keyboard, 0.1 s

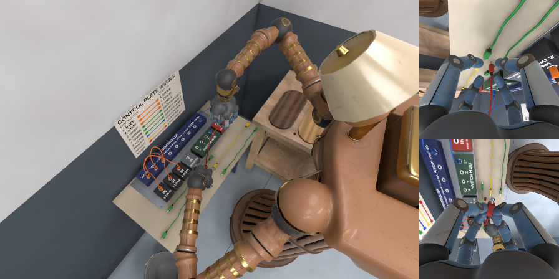R 59 848 644, 0 100 0, 17 0 -99, 13, tips 0 -16 176, 14 8 176, 1 17 175, -13 -8 174. L -44 1142 481, 10 86 50, -81 36 -46, 43, tips 0 31 179, 31 0 179, 0 -31 179, -31 0 179. Base. Camera 1221, -1 84 54, 100 1 0

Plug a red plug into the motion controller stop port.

R> x13 middle -1 0 0
